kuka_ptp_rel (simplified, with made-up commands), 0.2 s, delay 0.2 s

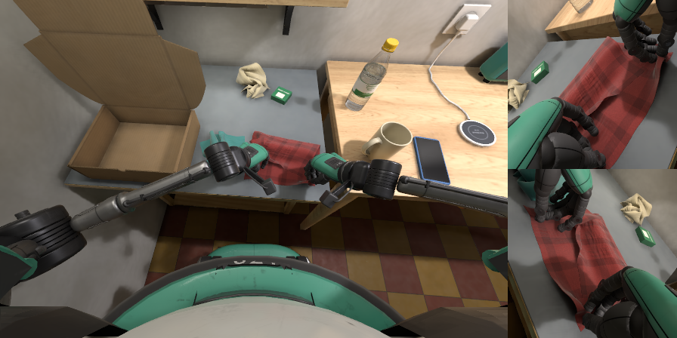R joints 40 74 -75 130 21 -41 51, 360 -178 14, -1 0 -100, 88 47 0, 0, tips 16 47 123, 21 61 124, 4 55 125, -13 56 122, -28 57 109. L joints 32 33 -63 117 16 -66 36, 390 -7 16, 0 1 -100, -82 57 0, 9, tips 14 -37 127, 21 -74 125, 4 -47 125, -12 -47 121, -28 -49 109. Torso joints 232. Base. Head 0 55. Camera 127 0 543, 46 0 -89, 0 -100 0

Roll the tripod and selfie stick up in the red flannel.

R: PTP_REL {A1 -0.27, A2 -0.04, A3 -0.04, A4 -0.01, A5 -0.52, A6 0.05, A7 0.29}
L: PTP_REL {A1 -0.07, A2 0.15, A3 0.03, A4 0.33, A5 -0.06, A6 -0.13, A7 0.08}
L: GRIP(0.0)
L: SET_thumb({thumb_x 2.6, thumb_y -19.8, thumb_z -8.8})
L: SET_index({index_x 0.0, index_y 10.9, index_z -2.1})
L: SET_middle({middle_x 0.2, middle_y 5.0, middle_z -2.1})
L: SET_ring({ring_x -0.1, ring_y 1.6, ring_z -0.1})
L: SET_little({little_x 0.0, little_y 1.8, little_z 0.0})
